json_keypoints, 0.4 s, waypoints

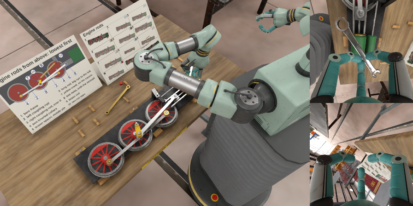R 471 -313 209, 74 36 -58, -53 84 -16, 34, tips 0 -25 133, 22 13 133, -21 12 133. L 375 169 167, 10 11 -99, 66 74 15, 7, tips 0 19 134, 6 -4 133, -6 -4 133. Base. Camera -189 686 1071, 47 -26 -84, -49 -87 0
{"right": {"points": [383.2, -356.0, 278.6, 485.5, -335.7, 213.5, 457.3, -291.0, 205.1], "thumb": [0.0, -25.0, 132.5], "index": [21.5, 12.5, 132.9], "middle": [-21.2, 12.3, 132.9]}, "left": {"points": [362.9, 155.8, 285.6, 383.6, 179.1, 169.0, 366.1, 159.4, 165.0], "thumb": [0.0, 19.3, 133.6], "index": [6.2, -4.0, 132.8], "middle": [-5.9, -4.2, 132.6]}, "base": [0.0, 0.0, 0.000]}

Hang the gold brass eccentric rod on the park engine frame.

{"right": {"points": [380.2, -356.8, 280.2, 482.9, -336.7, 215.6, 454.4, -291.5, 207.0], "thumb": [0.0, -24.4, 132.7], "index": [21.4, 12.5, 132.9], "middle": [-21.0, 12.8, 133.0]}, "left": {"points": [359.2, 155.2, 287.5, 378.6, 175.9, 170.5, 365.5, 161.1, 167.4], "thumb": [0.0, 14.8, 130.8], "index": [1.6, -1.5, 128.9], "middle": [-2.0, -0.8, 128.9]}, "base": [32.3, -43.8, -0.161]}
